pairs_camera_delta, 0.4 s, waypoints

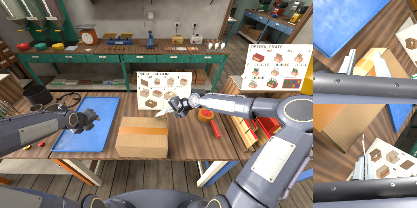R 63 38 749, -57 24 79, -60 -77 -19, 0. L -319 92 654, 1 18 98, 70 -70 12, 35. Base. Head 0 45. Camera 1594, 0 -71 -71

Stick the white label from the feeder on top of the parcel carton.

R: position x=-96 y=+58 z=-94 rotation rx=+1.9 ry=-22.0 rz=-13.2 grip=-1 | L: position x=+0 y=+0 z=+0
